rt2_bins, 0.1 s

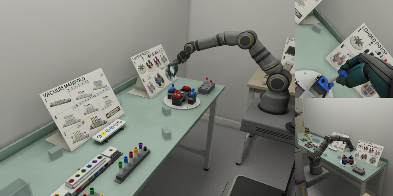R 654 8 972, 0 0 -100, 100 1 0, 5, tips 12 31 105, 20 49 106, 5 46 106. Base. Camera 2 1340 1523, 48 -76 -43, -85 -53 -1

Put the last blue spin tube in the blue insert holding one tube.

0 128 128 125 128 128 128 255 128 128 128 128 128 128 128 128 128 128 128 128
